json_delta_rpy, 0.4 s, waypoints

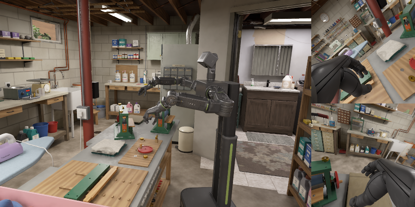R 575 -505 311, 36 31 -88, 74 -67 7, 64, tips 13 1 104, 18 77 106, 3 78 106, -10 78 102, -23 77 91. L 543 429 304, 14 -12 -98, -93 32 -17, 23, tips 13 -22 104, 20 -57 106, 6 -57 105, -8 -34 55, -18 -33 50. Base. Camera 623 1636 667, -9 -98 -20, -100 9 2

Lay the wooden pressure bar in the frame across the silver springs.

{"right": {"position": {"x": 0.5, "y": 1.5, "z": 0.4}, "rotation": {"roll": -0.1, "pitch": 0.1, "yaw": 0.0}, "grip": 0.79, "thumb": {"thumb_x": -0.1, "thumb_y": 0.1, "thumb_z": 0.0}, "index": {"index_x": 0.0, "index_y": 0.2, "index_z": 0.0}, "middle": {"middle_x": 0.0, "middle_y": -0.2, "middle_z": 0.0}, "ring": {"ring_x": -0.9, "ring_y": 0.0, "ring_z": 0.1}, "little": {"little_x": -0.6, "little_y": 3.1, "little_z": -1.3}}, "left": {"position": {"x": 1.0, "y": 1.8, "z": -0.7}, "rotation": {"roll": -0.1, "pitch": -0.1, "yaw": -0.2}, "grip": 0.27, "thumb": {"thumb_x": -0.4, "thumb_y": 0.0, "thumb_z": 0.0}, "index": {"index_x": 0.0, "index_y": 0.1, "index_z": 0.0}, "middle": {"middle_x": 0.0, "middle_y": 0.4, "middle_z": 0.0}, "ring": {"ring_x": 0.0, "ring_y": 0.0, "ring_z": -0.3}, "little": {"little_x": 0.2, "little_y": 0.0, "little_z": 0.1}}, "base": {"forward": 52.5, "left": 94.7, "turn_left": 6.3}}
